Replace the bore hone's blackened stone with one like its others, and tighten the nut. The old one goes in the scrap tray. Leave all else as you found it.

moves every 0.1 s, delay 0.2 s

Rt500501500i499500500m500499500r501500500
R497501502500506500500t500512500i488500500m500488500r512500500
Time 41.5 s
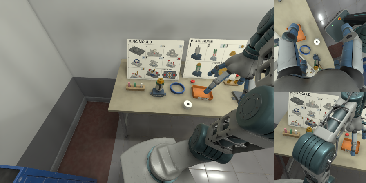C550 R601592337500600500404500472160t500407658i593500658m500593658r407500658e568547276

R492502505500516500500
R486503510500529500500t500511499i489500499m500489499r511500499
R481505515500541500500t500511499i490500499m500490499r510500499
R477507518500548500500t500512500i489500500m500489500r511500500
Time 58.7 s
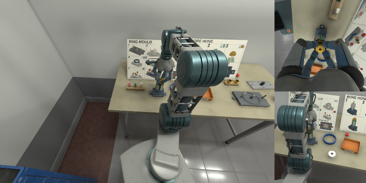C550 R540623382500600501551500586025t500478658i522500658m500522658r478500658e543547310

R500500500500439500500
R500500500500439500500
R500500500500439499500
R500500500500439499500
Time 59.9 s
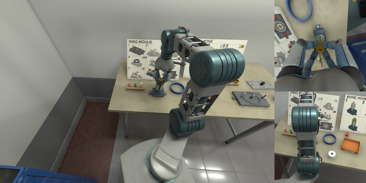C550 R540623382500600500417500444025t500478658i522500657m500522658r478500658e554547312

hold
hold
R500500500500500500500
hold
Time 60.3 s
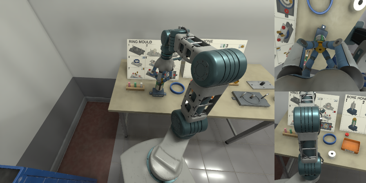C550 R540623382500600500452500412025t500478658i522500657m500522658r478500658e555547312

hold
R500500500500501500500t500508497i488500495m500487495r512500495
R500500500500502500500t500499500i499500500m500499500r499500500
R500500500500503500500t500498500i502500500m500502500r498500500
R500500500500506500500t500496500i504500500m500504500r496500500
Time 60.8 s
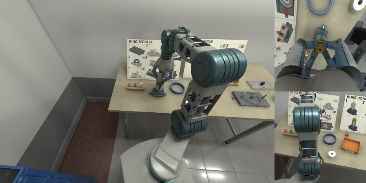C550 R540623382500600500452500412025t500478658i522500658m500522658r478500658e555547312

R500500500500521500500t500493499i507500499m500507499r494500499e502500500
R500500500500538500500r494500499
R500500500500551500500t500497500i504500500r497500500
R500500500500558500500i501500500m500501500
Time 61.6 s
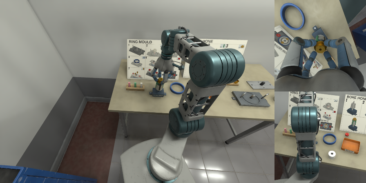C550 R540623382500600501400500500041t500470658i530500657m500530658r470500658e553547311

R500500500500561500500
R500500500500561500500
R500500500500561500500
R500500500500561500500e493500500
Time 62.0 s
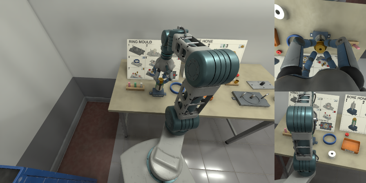C550 R540623382500600500438500578041t500470658i530500657m500530658r470500658e549547311

R500500500500561500500
R500500500500561500500
R500500500500561500500
R500500500500561500500
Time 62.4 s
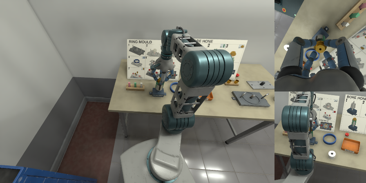C550 R540623382500600500511500599041t500470658i530500657m500530658r470500658e546547311

R500500500500561500500
R500500500500561500500
R500500500500561500500
R500500499500561500500e489500500
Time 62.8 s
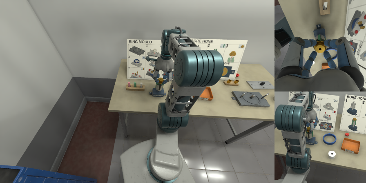C550 R540623382500600500585500553041t500470658i530500657m500530658r470500658e540547311

R500500500500561500500
R500499500500560500500
R499499500500555500500
R499500500500547500500t500507500i494500500m500493500r507500500
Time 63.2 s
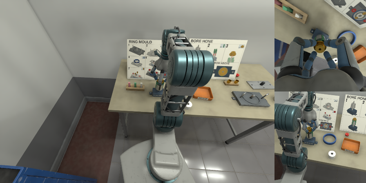C550 R540623382500600500590500457041t500470658i530500657m500530658r470500658e535547311

R500500500500530500500t500513500i488500500m500487500r513500500
R500500500500509499500t500509500i491500500m500491500r509500500
R500500500500482499500t500504498i494500498m500494497r506500497
R500501500500459500500t500509494i487500493m500486492r514500492
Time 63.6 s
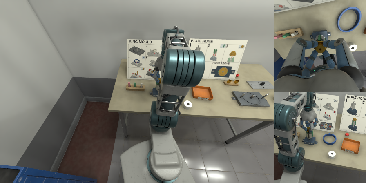C550 R540623382499600500553500415027t500477659i524500658m500524659r477500658e530547311

R501501500500446500500t500514491i479500487m500478487r521500487e516500498
R501500500500441500500i479500488r521500488
R501499500500439500500i480500489
R500499500500439501500
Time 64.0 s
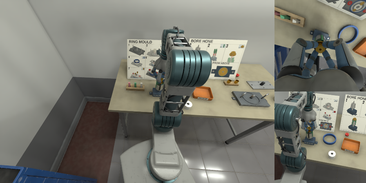C550 R540623382500600500592500460025t500478657i522500657m500522657r478500657e534547311

R500499500500439501500t500513494
R500499500500438500500
R500499500500439500500
R500499500500439500500
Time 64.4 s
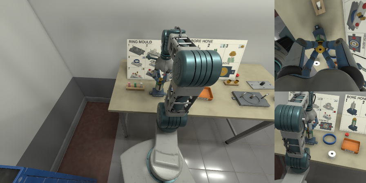C550 R540623382500600500593500536025t500478656i522500657m500522657r478500657e539547311

R500499500500439500500
R500499500500439500500
R500499500499439500500
R500499500499439500500
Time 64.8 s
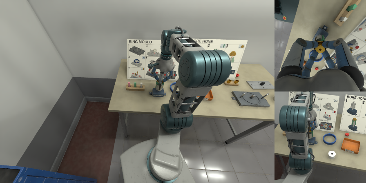C550 R540623382500600501519499598025t500478656i522500657m500522657r478500657e544547310

R500499500500439500500e514500502
R500499500500439500500
R500499500500439500500
R500499500500439500500
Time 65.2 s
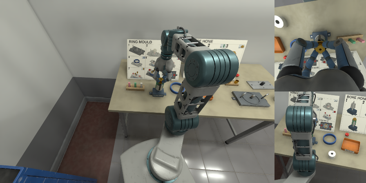C550 R540623382500600500444500583025t500478657i522500657m500522657r478500657e549547311

R500499500500438500500
R500499500500438500500
R500499500500439500500
R500499500500440500500
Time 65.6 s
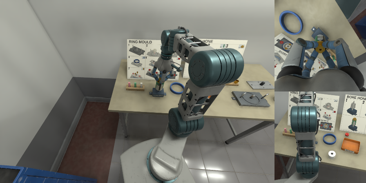C550 R540623382500600500400500496025t500478656i522500657m500522657r478500657e553547312

R500499500501443500500
R500499500501450500500
R500499500501469500500
hold
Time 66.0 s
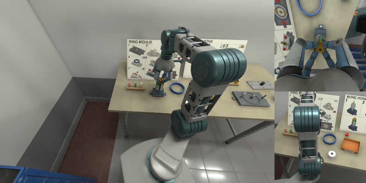C550 R540623382500600500437500423025t500478656i522500657m500522657r478500657e555547312

hold
R500499500500500500500
hold
hold
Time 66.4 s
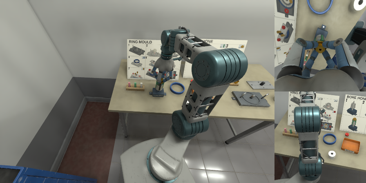C550 R540623382500600500452500412025t500478656i522500657m500522657r478500657e555547312

hold
hold
R500498500
hold
Ri480499489r520499490
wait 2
R500498500500501500500t500506497i489499495m500489495r510499495
R500498500500502500500t500499500i500500501m500499500r500500499
R500498500500502500500t500498500i502500500m500502500r498500500
R500498500500506500500t500496500i504500500m500504500r496500500
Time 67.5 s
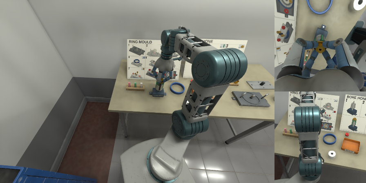C550 R540623382500600500451500413026t500477657i523500657m500523657r477500657e555547312

R500499500500521500500t500496500i504500499m500504499
R500500500500538500500t500498500r497500500
R501501499500551499500t500498500i502500500m500503500r497500500
R500500499500558499500i502500500
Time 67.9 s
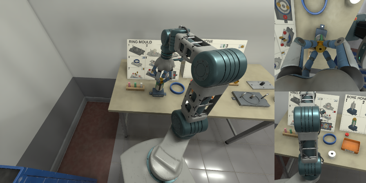C550 R540623382499600500439500420034t500474657i526500657m500526657r474500657e555547312

R500500500500561500500t500498501
R500500500500561500500
R500500500500561500500e496500500
R500500500500561500500i501500501
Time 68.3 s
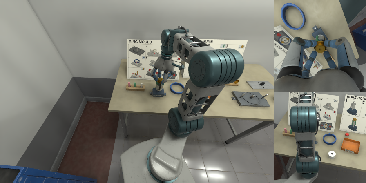C550 R540623382500600500400500500039t500471657i529500657m500529657r471500657e553547311

R501500500500561501500
R499500500500561501500
R499500500499561500500
R500500500499561500500
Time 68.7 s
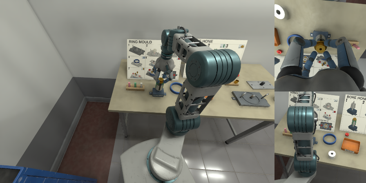C550 R540623382500600501429500571039t500471658i530500658m500529657r471500657e550547311

R500500500500561500500
R500500500500561500500
R500500500500561500500
R500500500500561500500
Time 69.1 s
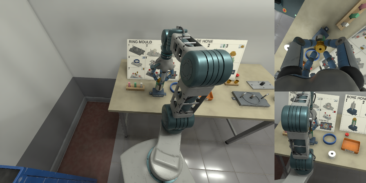C550 R540623382500600500522500598039t500471658i530500658m500529657r471500657e545547311

R500500500500561500500e491500499
R500500500500561500500
R500500500500561500500
R500499500500561500500
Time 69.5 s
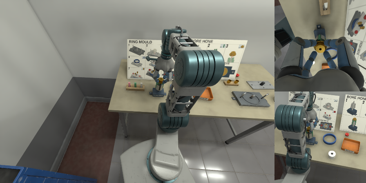C550 R540623382500600500590500543039t500471658i530500658m500529657r471500657e541547311

R500499500500561500500
R500500500500560499500
R499500500500555499500
R500500500500547500500t500507500i493500500m500495501r505500501
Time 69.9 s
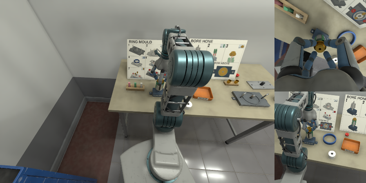C550 R540623382499600500590501457039t500471658i530500658m500529657r471500657e535547311

R501500500500530500500t500512500i487500500m500489501r511500501
R500500500500509500500m500489500r511500500e502500499
R499500500500482500500t500503498i495500497m500495497r505500497
R500500500500459500500t500508494i488500492m500488492r512500492
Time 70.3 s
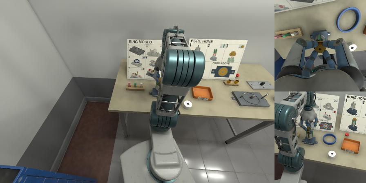C550 R540623382500600500553500415027t500477659i523500658m500523658r476500658e530547311

R500501500500446500500t500513492i480500488m500481488r520500488
R500499500500441500500t500513493i480500489m500480489r520500489
R500498499500439500500
R500498500500439500500m500481490
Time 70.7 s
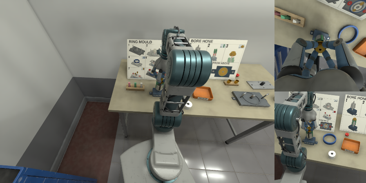C550 R540623382500600500587500450026t500478657i522500657m500522657r477500657e534547311

R501498500500439500500
R501498500500439500500
R501498500500439500500e517500499
R501498500500439501500
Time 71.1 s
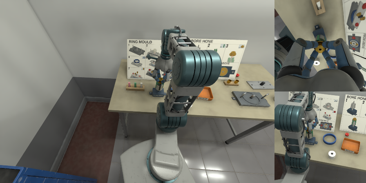C550 R540623382500600500593500536025t500478657i522500657m500522657r478500657e539547311

R501498500500438501500
R500498500500439500500
R500498500500439500500
R501498500500439500500
